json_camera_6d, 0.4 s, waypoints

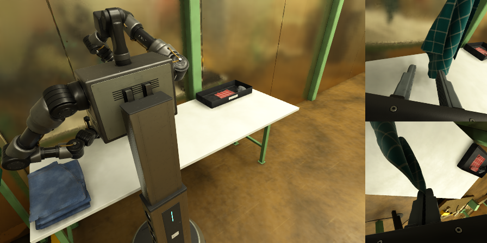R -370 -317 1393, 55 58 61, 20 -79 57, 2. L -476 20 1314, 15 -31 94, 98 -5 -18, 36. Base. Camera 964, -7 -84 -54
{"right": {"position": [-0.370, -0.317, 1.393], "rotation": [-0.813, 0.191, 0.551, 0.202, -0.794, 0.573], "gripper": 0.002}, "left": {"position": [-0.476, 0.020, 1.314], "rotation": [-0.101, -0.948, -0.301, 0.983, -0.048, -0.178], "gripper": 0.036}, "base": [0.000, 0.000, 0.000]}

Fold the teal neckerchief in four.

{"right": {"position": [-0.363, -0.311, 1.399], "rotation": [-0.735, 0.077, 0.674, 0.405, -0.747, 0.527], "gripper": 0.000}, "left": {"position": [-0.458, 0.028, 1.323], "rotation": [-0.113, -0.946, -0.304, 0.986, -0.069, -0.153], "gripper": 0.036}, "base": [0.000, 0.000, 0.000]}
